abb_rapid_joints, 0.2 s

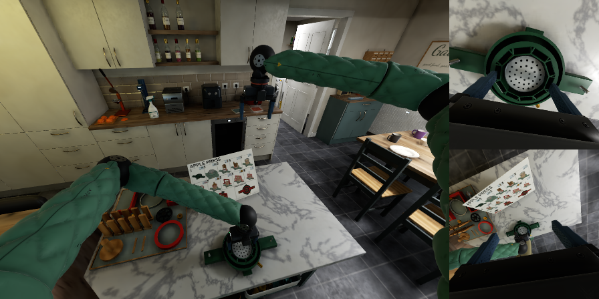R joints 108 46 -92 104 -76 97 -122, 761 -208 571, 0 0 -100, 0 -100 0, 110. L joints 76 13 -114 115 65 -72 115, 482 -125 75, 0 0 -100, 12 -99 0, 108. Torso joints 907. Base. Camera 155 -13 824, 82 -8 -56, -10 -99 0
T_ROB_R: MoveAbsJ [107.6,46.0,-92.3,103.6,-76.1,97.0,-121.7], vmax, fine, tool0;
T_ROB_R: g_MoveTo 110.0;
T_ROB_L: MoveAbsJ [76.5,13.4,-114.0,114.8,65.2,-72.1,115.0], vmax, fine, tool0;
T_ROB_L: g_MoveTo 108.3;
Set_torso [906.5];
Set_base [0.0,0.0,0.0];

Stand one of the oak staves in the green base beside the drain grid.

T_ROB_L: MoveAbsJ [76.5,14.2,-113.8,115.2,65.2,-72.1,115.8], vmax, fine, tool0;
